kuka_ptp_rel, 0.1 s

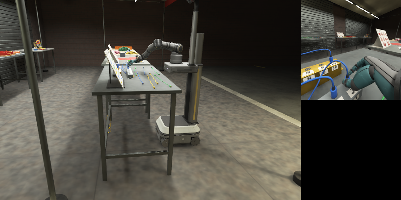R joints 148 -77 116 112 162 47 -50, 577 -184 888, 67 26 -70, 47 -88 13, 7, tips 15 26 104, 13 53 105, 6 38 54. Torso joints 576. Base. Camera 682 2098 1203, -15 -94 -31, -99 15 2

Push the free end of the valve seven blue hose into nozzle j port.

PTP_REL {A1 -0.27, A2 -0.59, A3 -0.34, A4 0.00, A5 0.03, A6 0.13, A7 0.67}
GRIP(8.1)
SET_thumb({thumb_x -1.1, thumb_y -0.7, thumb_z 0.0})
SET_middle({middle_x 0.0, middle_y -0.1, middle_z 1.3})
